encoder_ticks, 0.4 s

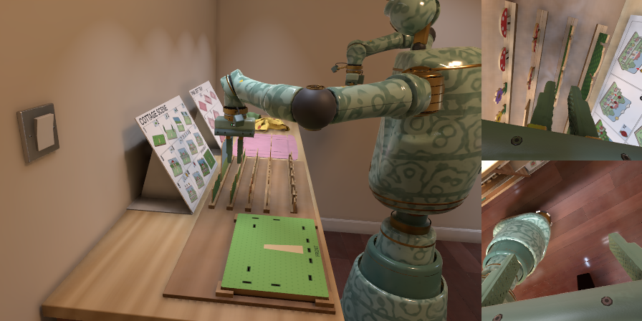R joints 31 121 -19 138 -92 89 -173, 283 -384 231, -1 0 -100, 0 -100 0, 110. L joints 91 53 -82 91 123 -113 1, 523 319 136, -1 -1 -100, 96 28 -1, 17. Torso joints 317. Base. Camera 143 1210 461, 35 -88 -32, -92 -39 3
2401,3420,1832,3615,1007,3062,81,110,3080,2652,1117,3085,3451,763,2060,17,317,0,0,2048

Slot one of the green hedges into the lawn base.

2400,3420,1832,3616,1006,3062,81,110,3015,2650,1124,3076,3376,831,2018,17,317,0,0,2048
